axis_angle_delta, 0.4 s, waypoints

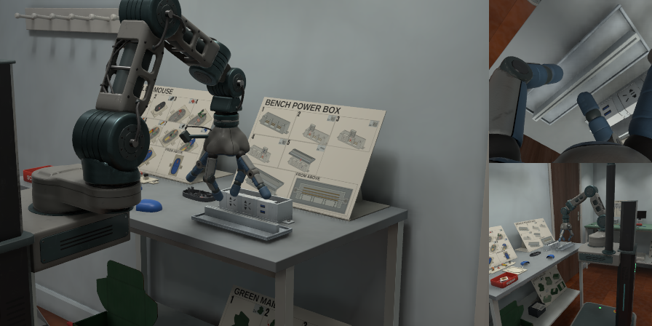R 405 -164 95, 0 0 -100, 100 -8 0, 32, tips 0 -25 158, 124 0 139, 0 25 158, -124 0 138. Base. Camera -899 -1204 523, 78 59 -21, 60 -80 0

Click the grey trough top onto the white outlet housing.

position: 2.3 -1.5 -2.6; rotation: 0.05 0.32 -0.95 0.3; gripper: 0.6; thumb: 0.0 0.8 -0.3; index: -0.1 0.0 0.0; middle: 0.0 -1.2 -0.5; ring: 0.1 0.0 0.1
base: 0.0 0.0 0.0
